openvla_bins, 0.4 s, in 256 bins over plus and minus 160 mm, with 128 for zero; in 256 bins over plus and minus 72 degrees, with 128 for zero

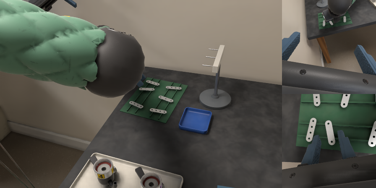R -1 -52 1008, 63 68 37, -18 59 -78, 34. L -299 -308 1028, 81 58 -11, -58 73 -37, 110. Camera 606, -8 -80 -59

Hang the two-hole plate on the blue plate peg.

142 142 135 128 128 128 80 128 128 128 128 128 128 255
